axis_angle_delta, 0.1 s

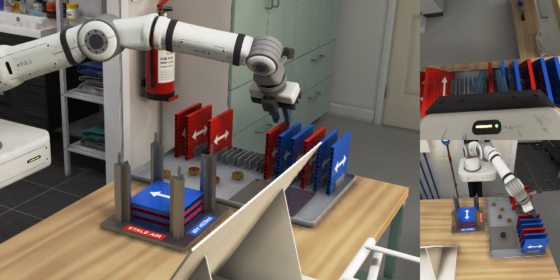R 769 357 139, 0 58 -82, 100 0 0, 23. Base. Camera 1337 -1061 643, -45 82 -35, 87 49 3

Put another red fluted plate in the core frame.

position: 0.0 0.0 -1.7; rotation: -0.96 -0.03 -0.27 0.1
